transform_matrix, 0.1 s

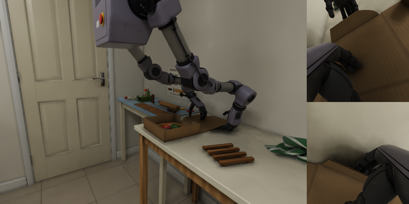R 593 -117 55, 19 88 -43, -9 -42 -90, 60, tips 15 9 124, 24 84 125, 5 85 125, -14 86 122, -36 84 109. L 566 104 20, -1 5 -100, -26 96 5, 76, tips 14 -1 125, 25 -92 126, 5 -91 125, -15 -94 122, -38 -92 108. Base. Camera -250 -736 370, 48 85 -22, 87 -49 2
right matrix: 0.978 -0.090 0.189 0.593 -0.210 -0.417 0.884 -0.117 -0.001 -0.904 -0.427 0.055; gripper: 0.060; thumb: 0.015 0.009 0.124; index: 0.024 0.084 0.125; middle: 0.005 0.085 0.125; ring: -0.014 0.086 0.122; little: -0.036 0.084 0.109
left matrix: -0.965 -0.262 -0.009 0.566 -0.262 0.964 0.052 0.104 -0.005 0.052 -0.999 0.020; gripper: 0.076; thumb: 0.014 -0.001 0.125; index: 0.025 -0.092 0.126; middle: 0.005 -0.091 0.125; ring: -0.015 -0.094 0.122; little: -0.038 -0.092 0.108
base: 0.000 0.000 0.000

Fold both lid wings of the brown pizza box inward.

right matrix: 0.980 -0.072 0.187 0.595 -0.201 -0.311 0.929 -0.123 -0.009 -0.948 -0.319 0.065; middle: 0.005 0.084 0.125; ring: -0.014 0.083 0.122; little: -0.035 0.080 0.110
left matrix: -0.963 -0.269 -0.023 0.562 -0.270 0.960 0.081 0.108 0.001 0.085 -0.996 0.010; gripper: 0.078; thumb: 0.015 0.000 0.125; index: 0.025 -0.088 0.126; middle: 0.005 -0.098 0.127; little: -0.037 -0.093 0.108
